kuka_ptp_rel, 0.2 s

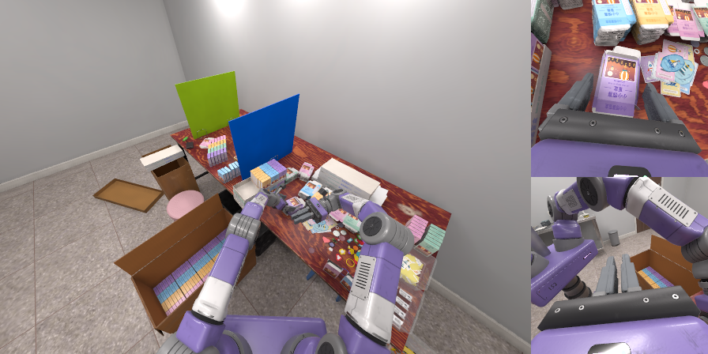R joints 21 55 9 74 39 101 49, 456 -111 261, -41 90 -11, 91 42 0, 12. L joints -21 84 -27 49 75 39 83, 680 -114 75, 37 -64 -67, -86 -50 0, 84. Torso joints 202. Camera 52 2 895, 72 2 -70, 3 -100 0

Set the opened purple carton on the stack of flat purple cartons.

R: PTP_REL {A1 -0.04, A2 -0.12, A3 0.02, A4 0.13, A5 0.02, A6 -0.06, A7 0.03}
L: PTP_REL {A1 -0.70, A2 -4.85, A3 0.61, A4 6.34, A5 0.51, A6 -0.05, A7 -2.85}
